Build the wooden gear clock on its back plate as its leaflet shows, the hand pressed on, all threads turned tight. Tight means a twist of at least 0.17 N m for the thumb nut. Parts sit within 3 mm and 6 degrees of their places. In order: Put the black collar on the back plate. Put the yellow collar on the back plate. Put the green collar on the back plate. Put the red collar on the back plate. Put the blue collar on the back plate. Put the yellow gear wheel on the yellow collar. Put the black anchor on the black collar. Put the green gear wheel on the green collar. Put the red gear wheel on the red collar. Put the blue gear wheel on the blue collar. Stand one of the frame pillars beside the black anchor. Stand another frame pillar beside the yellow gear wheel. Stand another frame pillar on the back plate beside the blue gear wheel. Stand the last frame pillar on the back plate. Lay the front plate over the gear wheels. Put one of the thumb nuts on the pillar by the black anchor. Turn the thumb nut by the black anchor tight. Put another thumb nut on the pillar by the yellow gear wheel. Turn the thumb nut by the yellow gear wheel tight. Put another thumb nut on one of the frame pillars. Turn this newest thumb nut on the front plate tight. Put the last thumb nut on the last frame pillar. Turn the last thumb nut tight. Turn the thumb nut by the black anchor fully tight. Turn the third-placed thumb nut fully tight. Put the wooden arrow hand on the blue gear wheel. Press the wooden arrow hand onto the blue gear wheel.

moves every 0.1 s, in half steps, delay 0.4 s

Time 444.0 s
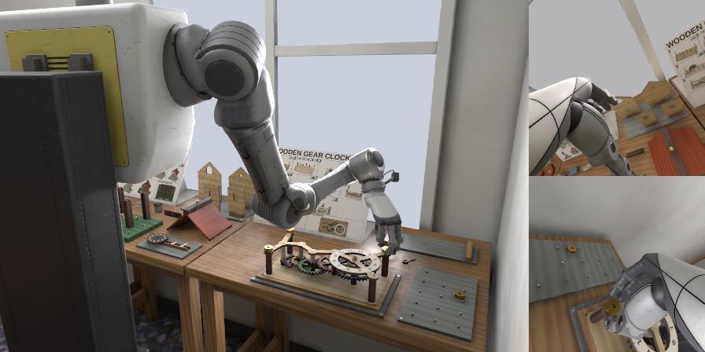C517 R578629497500600500520500402030t515528634i525573635m507574636r489545567e504586469 L427561593500600500467500406104t509510633i525388635m506387635r489387631e331493550

R498498496500386500500
R500498496502384499500e504536368
R501498497502384499500e553522337
R498500496503384501500
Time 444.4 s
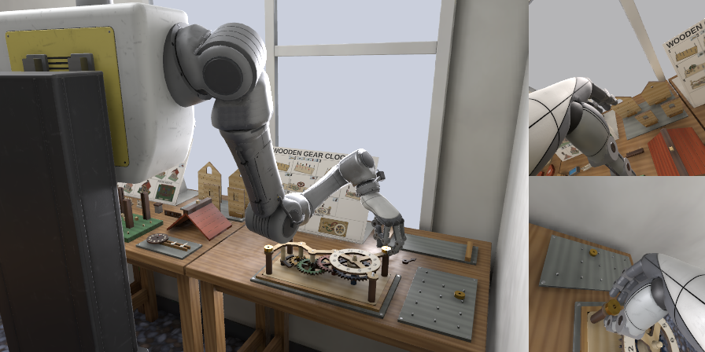C517 R578629497500600500573500432029t515528634i525574635m507573636r489543571e499593455 L426561593500600500467500406104t509510633i525388635m506387635r489387631e331493550

R498502494501384502500
R500500496503384501500e569476369
R501498497503384501500
R501496497503386503500
